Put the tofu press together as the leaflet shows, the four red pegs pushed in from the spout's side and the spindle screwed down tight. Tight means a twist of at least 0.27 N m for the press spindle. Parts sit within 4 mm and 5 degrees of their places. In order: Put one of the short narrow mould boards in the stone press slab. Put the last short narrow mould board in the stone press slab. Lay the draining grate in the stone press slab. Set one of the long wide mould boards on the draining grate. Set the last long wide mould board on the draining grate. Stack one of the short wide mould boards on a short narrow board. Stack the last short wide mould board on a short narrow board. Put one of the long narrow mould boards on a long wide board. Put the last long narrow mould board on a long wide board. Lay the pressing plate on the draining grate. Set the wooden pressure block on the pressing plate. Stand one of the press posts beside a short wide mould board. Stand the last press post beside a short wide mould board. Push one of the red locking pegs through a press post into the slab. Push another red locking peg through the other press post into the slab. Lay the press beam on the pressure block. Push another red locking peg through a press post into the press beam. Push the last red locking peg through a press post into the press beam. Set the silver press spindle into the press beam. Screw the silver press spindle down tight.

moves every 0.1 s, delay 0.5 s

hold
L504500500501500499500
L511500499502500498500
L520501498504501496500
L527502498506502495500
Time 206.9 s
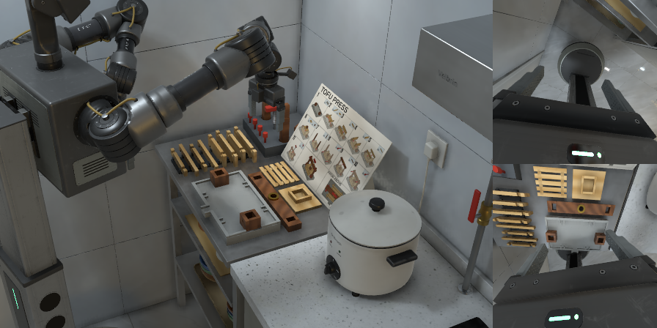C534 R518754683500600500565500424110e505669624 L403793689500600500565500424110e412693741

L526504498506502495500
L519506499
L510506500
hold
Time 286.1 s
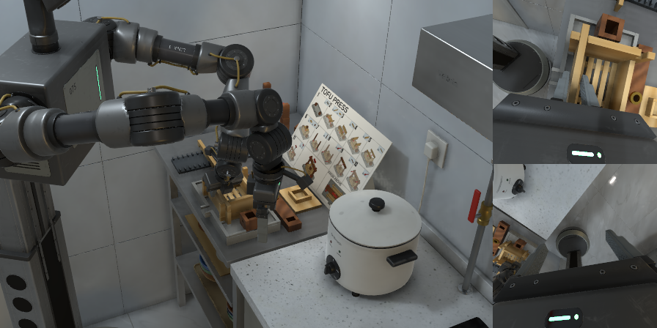C534 R514737543500600500481500402110e460653516 L480807664479586546591500541022e495701672

L492500557495500498500
L491504564494500498494
L490508566493500498500
L490510566493500498500e466502582
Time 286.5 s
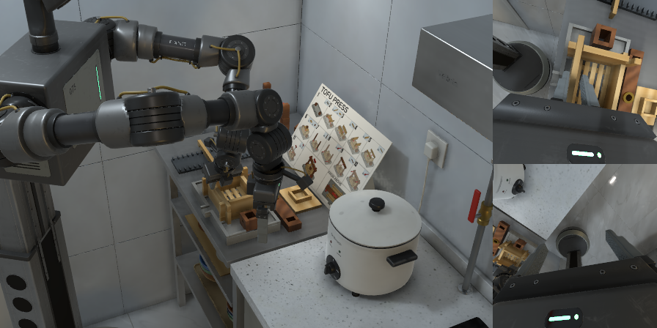C534 R514737542500600500481500402110e460653516 L480799666480587545591500541022e496695677

L490511566494501497500e454510584
L490513565494501497500e443514581
L489516564494501497500e436514573
L490518563494500497500e437510559
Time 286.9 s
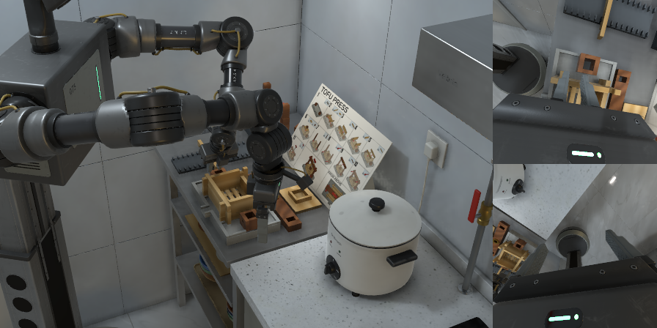C534 R515737543500600500481500402110e460653516 L477798688482590539591500541022e493691702

L492521555495500498500e448508542
L494523544496500498500
L496521527
L499518514
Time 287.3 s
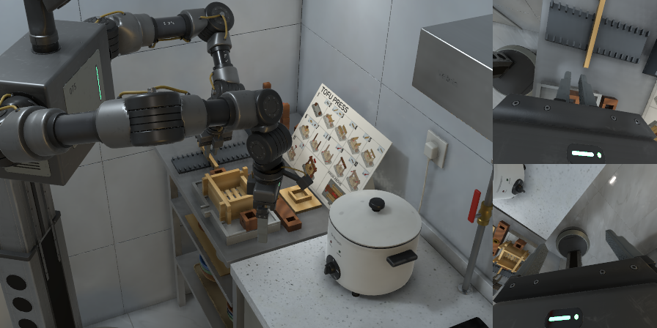C534 R514737543500600500481500402110e460653516 L472803715486594531592501540016e474695736

L500512504
hold
hold
L500499500
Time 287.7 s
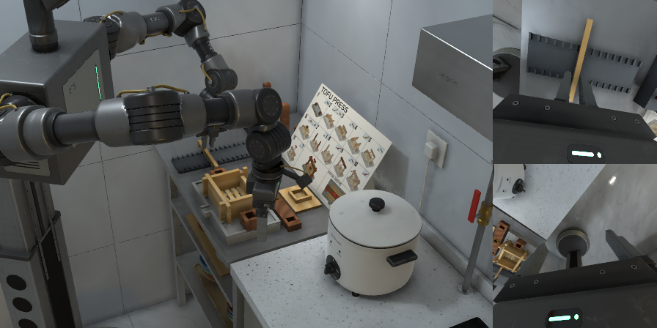C534 R514737543500600500481500402110e460653516 L469811738488596524592501540016e453698754

hold
hold
hold
L501504499500501500500
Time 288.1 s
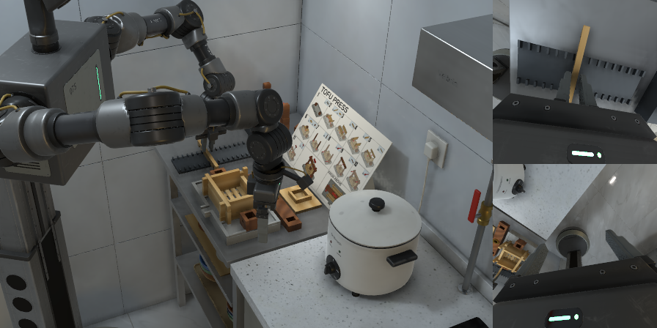C534 R515737543500600500481500402110e460653516 L468817742489597523592501540016e452700755

L502508498501501499500
L501510498
L500510500
L500511500
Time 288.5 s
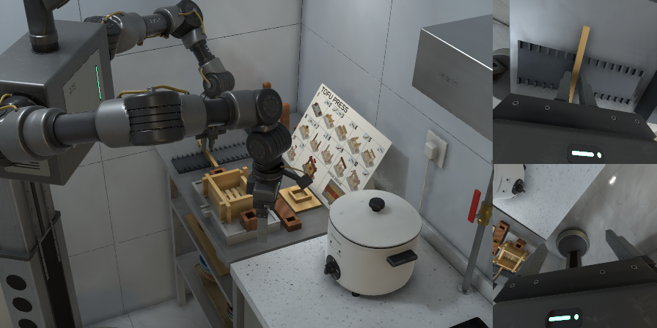C534 R514737543500600500481500402110e460653516 L468816742489597523592501540016e452700755

L500511500
L499509500
L500508500
L500505500
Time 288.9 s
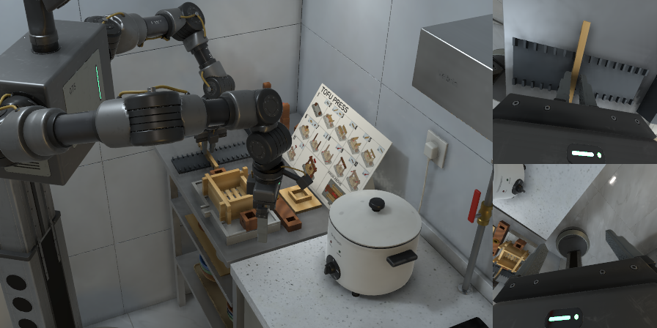C534 R514737543500600500481500402110e460653516 L469820742490597524592500539016e454702753

hold
hold
L500500500500500500484
hold
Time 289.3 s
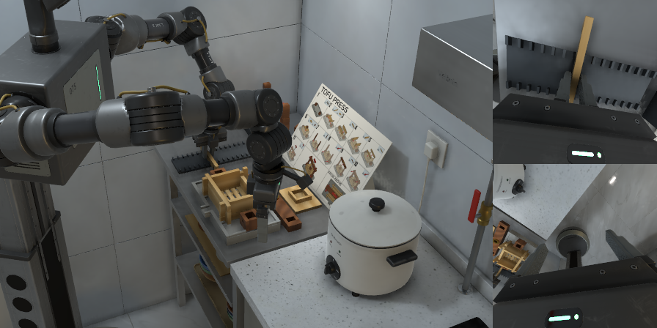C534 R514737543500600500481500402110e460653516 L469824742490597524592500539016e455705752

hold
hold
hold
hold
L500492499
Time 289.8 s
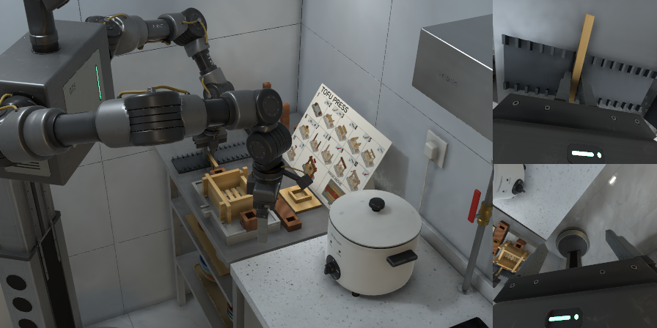C534 R514737543500600500481500402110e460653516 L469825742490597524592500539016e455706751

L500482499
L501471498
L503463494
L509458482
L517457469
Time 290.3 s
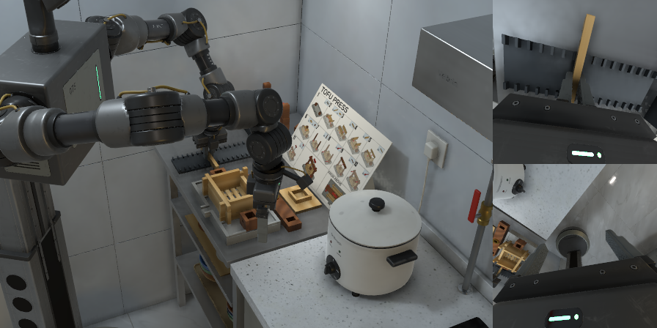C534 R514737543500600500481500402110e460653516 L469825742490597524592500539011e455706751

L524464455e531488480
L529473446
L532481442500499501500
L532487440e547497453
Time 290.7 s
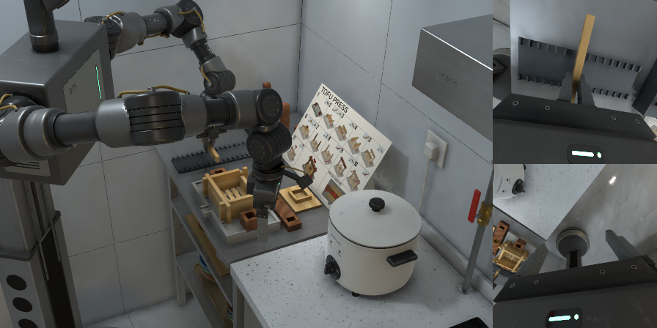C534 R514737543500600500481500402110e460653516 L470812740490597524592499539011e452700755

L532492441e546494448
L532494441e541495446
L532497440500499500500e537495442
L531499442e532494441
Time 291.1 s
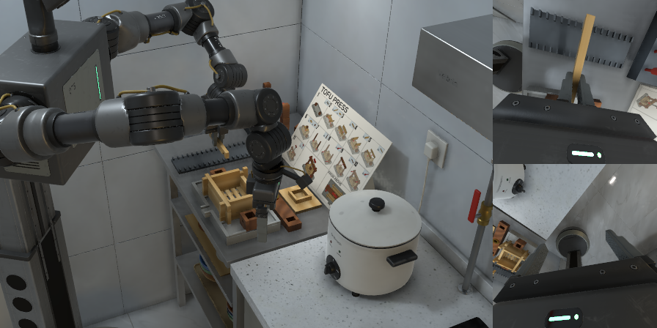C534 R514737543500600500481500402110e460653516 L480799721490597524592500539011e462695748

L528502449
L523505458500500499500
L514509472
L508510484
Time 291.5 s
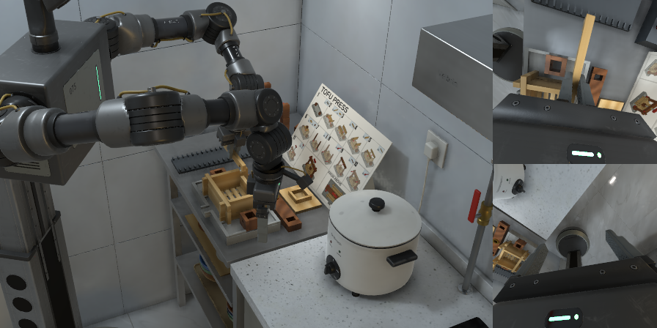C534 R514737543500600500481500402110e460653516 L493795697489597523592500540011e480693728

L503507494
hold
hold
hold
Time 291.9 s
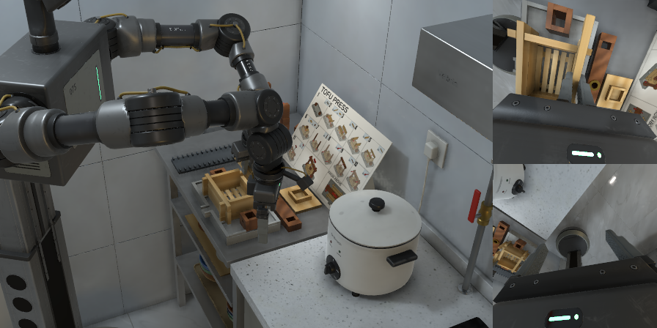C534 R515737542500600500481500402110e460653516 L504797677489596524591500541011e491693706

hold
L501500500
L501501501
L501503501
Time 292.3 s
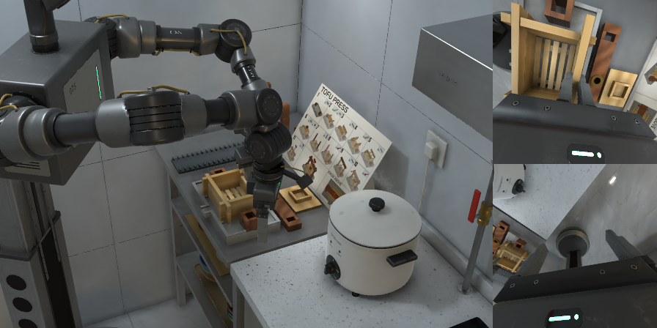C534 R514737543500600500481500402110e460653516 L506799674490597524591500541011e492695701

L501504500
L500505500
L500505500
L500505500
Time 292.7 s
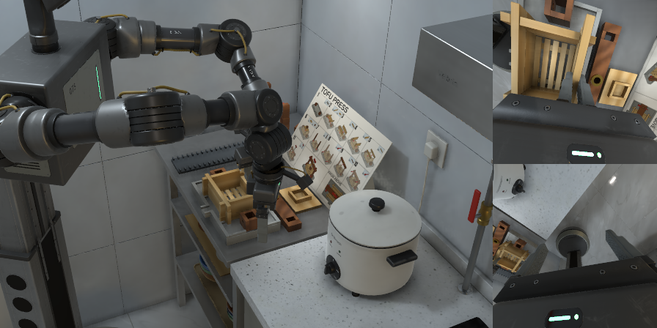C534 R514737543500600500481500402110e460653516 L506799674490597524591500541011e492695701

L500505500
L499505500
L499505500
L500505500
